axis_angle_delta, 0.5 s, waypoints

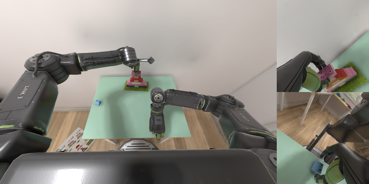R 220 -114 787, -1 -1 -100, -100 -2 1, 47, tips 15 16 125, 23 78 126, 6 78 125, -10 40 66, -21 39 60. L 568 5 902, 3 -1 -100, -99 13 -3, 27, tips 16 -25 124, 24 -68 125, 7 -67 125, -10 -43 56, -22 -42 51. Base. Head -1 55. Camera 95 -2 1343, 57 -1 -82, -2 -100 0

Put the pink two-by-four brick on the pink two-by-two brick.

right position: 0.0 -0.2 -2.0; rotation: 0.02 -0.20 0.98 0.5; gripper: 3.1; thumb: 0.0 0.7 0.0; index: 0.0 -1.1 0.0; middle: 0.0 -0.9 0.0; ring: 0.0 0.0 0.0; little: 0.1 0.0 -0.1
left position: -0.3 0.4 1.4; rotation: -0.77 -0.63 0.06 0.6; gripper: 5.5; thumb: -0.1 1.3 0.0; index: 0.0 -1.4 0.0; middle: 0.0 -1.5 0.0; ring: 0.0 0.2 0.6; little: 0.1 0.2 0.5
base: 0.0 0.0 0.0
head: -0.1 -0.1
